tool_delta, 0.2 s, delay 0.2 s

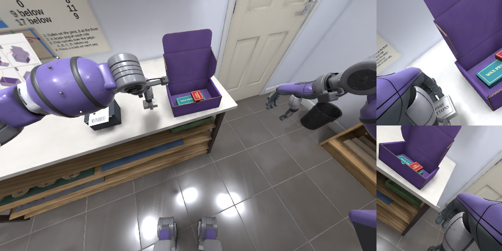R 320 350 299, 3 100 -8, -34 9 94, 44, tips 15 17 124, 21 76 126, 4 76 125, -13 77 122. L -155 371 366, 0 100 0, 29 0 -96, 35, tips 15 -21 124, 24 -71 126, 6 -71 125, -10 -43 56. Base. Head 0 56. Camera 491, 0 83 56, 100 0 0

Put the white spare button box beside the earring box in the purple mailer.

R501500500500500500501t500501501i500500500m500500500 L499500500500500500485t502488498i499505499m500506499r500500500 B503485500
